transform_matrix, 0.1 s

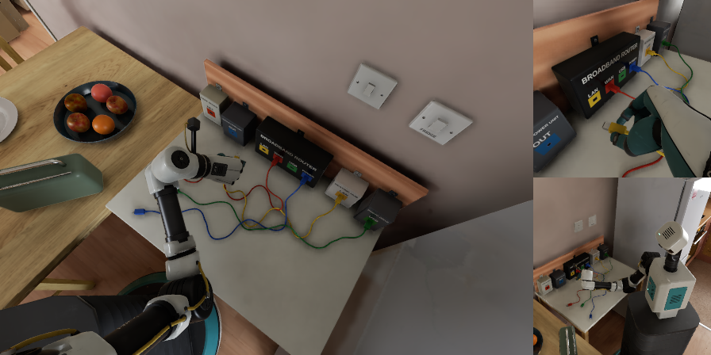R 431 -495 90, 50 -30 -81, -52 -86 -1, 4, tips 16 33 125, 16 60 125, 7 44 64, -10 43 57, -22 42 52. Base. Camera 66 -440 787, 38 -17 -91, -27 -96 7
matrix: 0.694 -0.518 0.500 0.431 -0.425 -0.855 -0.297 -0.495 0.582 -0.006 -0.813 0.090; gripper: 0.004; thumb: 0.016 0.033 0.125; index: 0.016 0.060 0.125; middle: 0.007 0.044 0.064; ring: -0.010 0.043 0.057; little: -0.022 0.042 0.052
base: 0.000 0.000 0.000

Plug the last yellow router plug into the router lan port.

matrix: 0.601 -0.669 0.437 0.431 -0.542 -0.743 -0.392 -0.534 0.587 -0.001 -0.809 0.075; gripper: 0.000; thumb: 0.016 0.041 0.123; index: 0.016 0.053 0.124; middle: 0.007 0.045 0.066; ring: -0.010 0.042 0.057; little: -0.021 0.041 0.053
